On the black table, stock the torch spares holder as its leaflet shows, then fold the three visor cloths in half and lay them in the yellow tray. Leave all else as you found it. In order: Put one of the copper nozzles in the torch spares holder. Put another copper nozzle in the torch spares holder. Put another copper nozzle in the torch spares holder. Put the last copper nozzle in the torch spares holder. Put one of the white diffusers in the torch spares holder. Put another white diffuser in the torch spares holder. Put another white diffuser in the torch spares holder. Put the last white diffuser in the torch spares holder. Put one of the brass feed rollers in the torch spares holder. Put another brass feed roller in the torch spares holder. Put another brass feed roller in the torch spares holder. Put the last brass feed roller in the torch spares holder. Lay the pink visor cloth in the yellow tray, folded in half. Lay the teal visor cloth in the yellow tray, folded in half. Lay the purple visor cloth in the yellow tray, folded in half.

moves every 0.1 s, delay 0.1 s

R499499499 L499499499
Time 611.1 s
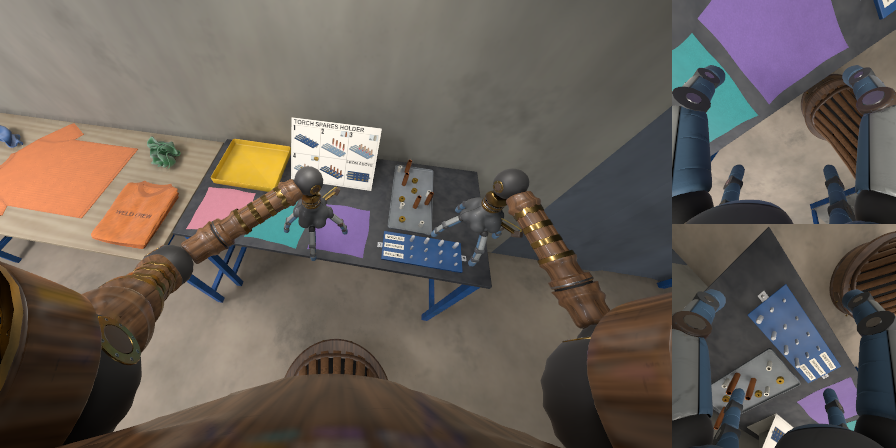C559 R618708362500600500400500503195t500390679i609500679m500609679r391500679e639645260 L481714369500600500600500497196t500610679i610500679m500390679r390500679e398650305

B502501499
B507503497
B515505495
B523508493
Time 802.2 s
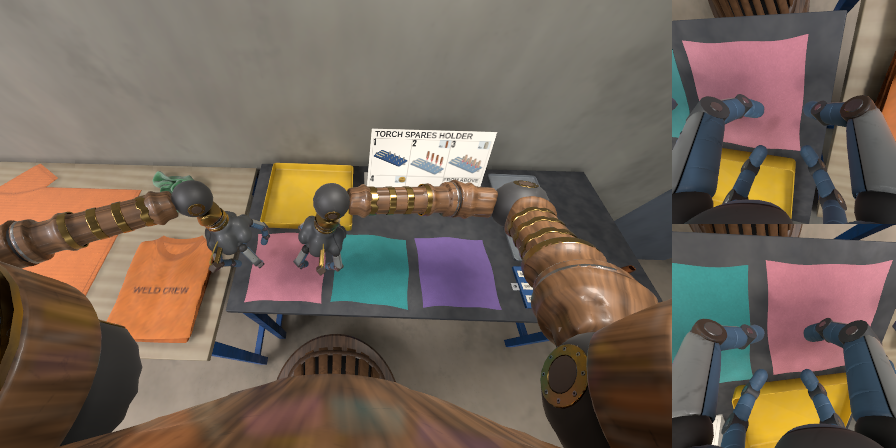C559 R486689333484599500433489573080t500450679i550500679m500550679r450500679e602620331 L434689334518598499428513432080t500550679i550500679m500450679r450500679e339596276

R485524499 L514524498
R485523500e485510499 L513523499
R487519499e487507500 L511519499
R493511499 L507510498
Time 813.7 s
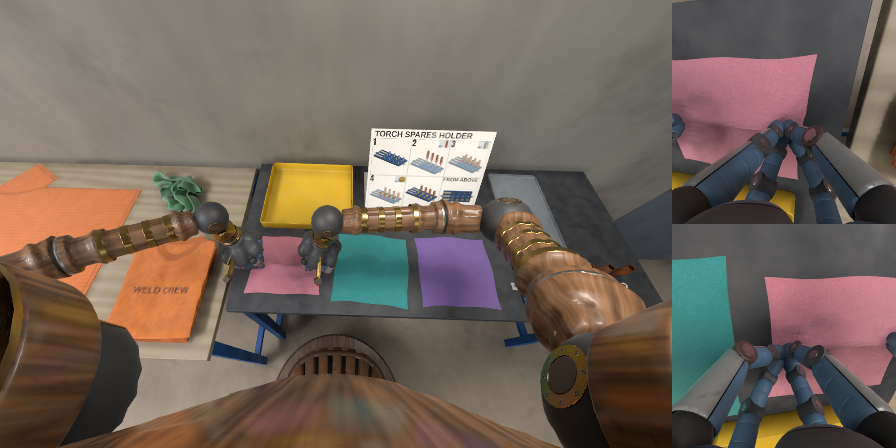C559 R484709333483599500433488573000t500490677i509498680m500507681r491498677e599629327 L434708333517599498428511432000t500509683i510497684m495493682r478500679e343607277

R501491498t500521486i462502471m500462470r532502476 L502492498t500467474i447504460m505549462r539500472
R501490498t500515490i469502479m500469478r525501483 L501490498t500469477i451503463m506545465r534498476
R500490498t500517488i467502476m500466475r528501480 L501490499t500468477
R500491499t500520486i463502472m500462471r531501477 L501490499t500467476i451504461m507545464r532493476
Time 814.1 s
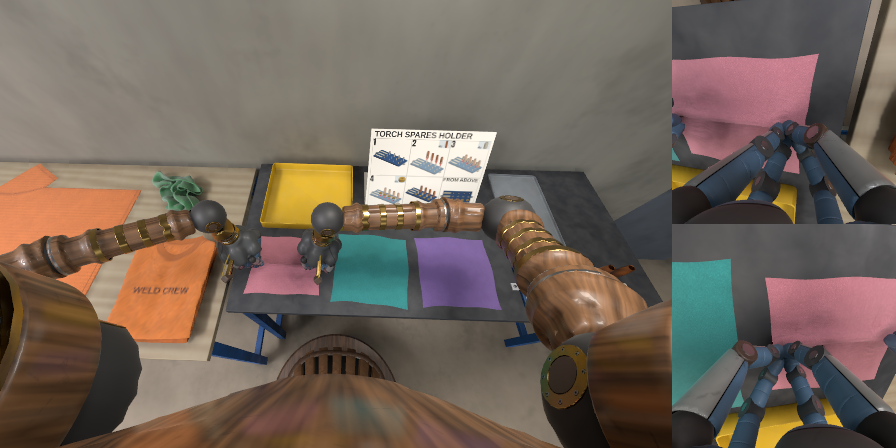C559 R484705333483599501433488573000t500489678i510498680m500508682r491499678e600628327 L435705333518598499428512432000t500509681i506496682m493498680r485508675e342606276

R501492500t500523484i459502468m500460466r535501473 L501492499
R501494499t500525482i456502464m500457461r538501469 L501494500t500468476i459504460m507537463
R501497499
Rt500521485i463501471m499463469r532501475 L501499499t500471478i461505463m507535465r529492479
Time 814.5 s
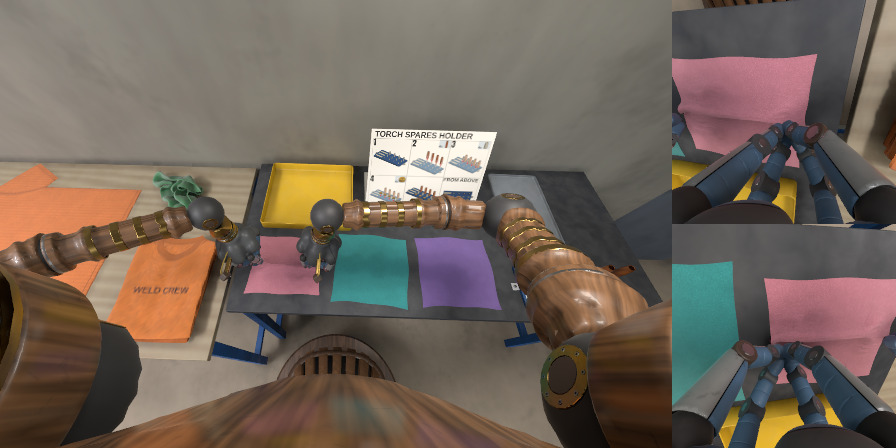C559 R484702333483599500433488573000t500489677i509499680m500508681r491499678e600627328 L435702333518598499428512432000t500507680i505494681m492497680r487507674e341604275

Rt500514490i471500479m499471478r524500483 Lt500479484i470507474m507529474r520494486
R501500499t500508494i480500486m500480485r515499490 Lt500486490i479509484m507522483r512494493
R500500499t500504495i485499489m500485488r510499492 Lt500491493i484508487m506517487r507496495
R498501499500501500500t500488500i506499497m501507497r491499499 L503500499t500511500i506508496m505495496r490496501
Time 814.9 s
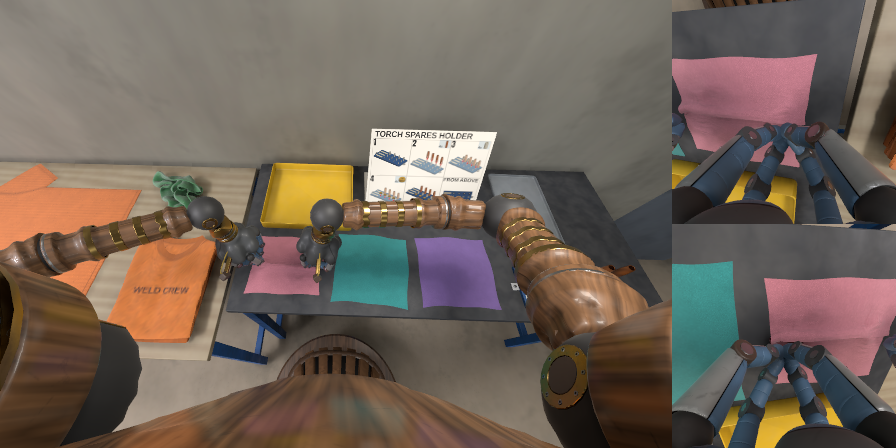C559 R484702333483599500433488573001t500488677i509499680m500509680r490499677e600627328 L435702333518598499428512432000t500505678i506492679m492493679r486505673e341604276

R497501499t500469502i532499500m501532500r467499502 L504501499500501500500t500535502i533505501m502468501r469496505
R496501499500501500500t500466502i537500501m501537501r461500502 L505501499t500542502i541505502m502462502r463496506
R495501499501502500500t500473501i536500501m500536501r466500502 L505501499500502500500t500531501i538504503m503463503r471497504
R495502499i520501500m500520500r482501500 L505501499t500516499m504478500
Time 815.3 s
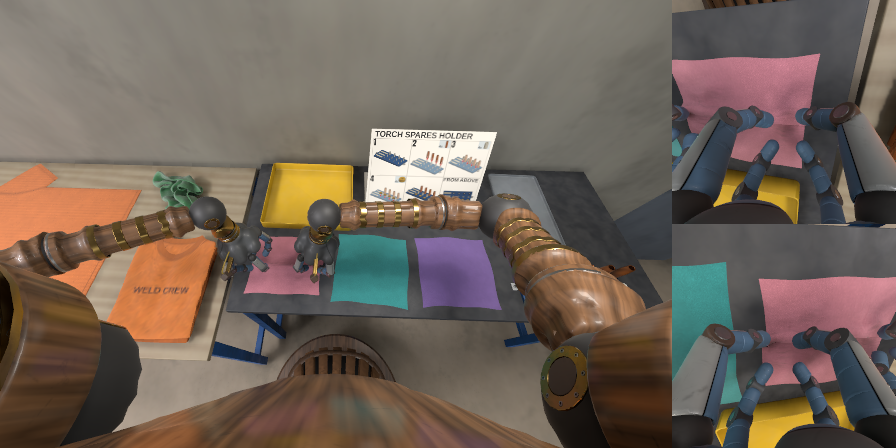C559 R482702333483599501434488574061t500457679i538497679m501537679r460498678e598627328 L436703333518598499427512433058t500541679i537498679m495464679r457501678e342604276

R495502499500502501500i509501500r493501500 L505501499501501500500t500506500i509502500r496499500
R494502499t500499500i502501500m500503500r499501500 L506500499501502500500t500502500m502496500
R494501498500501500500i500501500e493500503 L506500499i500499499
R494501499500502500500t500501500m500499500e492499504 L506501499500502500500
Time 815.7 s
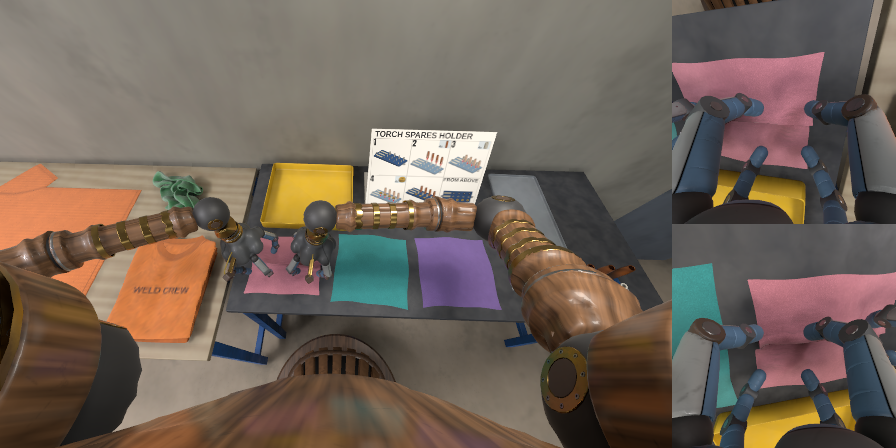C559 R478703333483599501436488576082t500449678i551499679m500551679r449499678e595629328 L438703333518598499425513435082t500551679i551501679m499449679r449500679e343605278

R495501499r501501500 L505501499r501500500
R496501499500501500500i499501500 L505501499500501501500
R496501499501501500500 L505500499500501501500t500499500i499500500m501501500r502500500
R496501499501502500500 L504500499500501500500r501500500
